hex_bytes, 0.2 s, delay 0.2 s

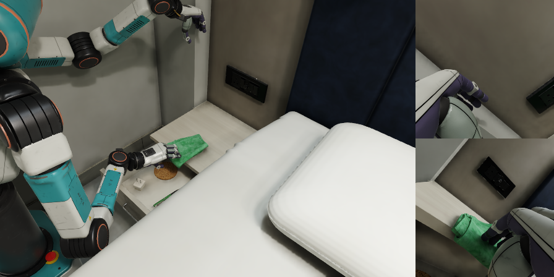R -118 917 854, 49 81 32, 68 -59 44, 64, tips 15 6 122, 21 84 123, 4 87 123, -13 88 119, -28 89 104. L -23 523 1110, 17 97 19, -66 26 -71, 59, tips 15 -10 122, 21 -85 123, 4 -85 123, -13 -86 120, -27 -87 105. Camera 1035, 3 69 73, 100 -4 0

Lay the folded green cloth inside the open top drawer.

80C88A8516DE80180389C8018258028008128028008008008008008007FF7F18088008008008008008005C3800800800800800800800800800800800800800800800
